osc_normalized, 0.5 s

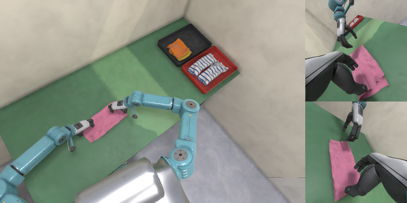R 482 -161 897, 0 0 -100, 59 81 0, 60, tips 15 10 124, 21 84 125, 4 84 125. L 466 53 896, 1 -3 -100, -33 94 -3, 59, tips 15 -10 124, 21 -84 125, 4 -84 125. Base. Camera 124 -39 1939, 28 -30 -91, -51 -85 13

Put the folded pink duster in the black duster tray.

[-0.049, 0.076, -0.001, -0.005, -0.003, -0.487, -0.24, 0.000, 0.000, 0.000, 0.000, 0.000, 0.000, 0.000, 0.000, 0.000, 0.130, -0.082, 0.003, 0.000, 0.004, -0.079, -0.24, 0.000, 0.000, 0.000, 0.000, 0.000, 0.000, 0.000, 0.000, 0.000, 0.000, 0.000, 0.000]
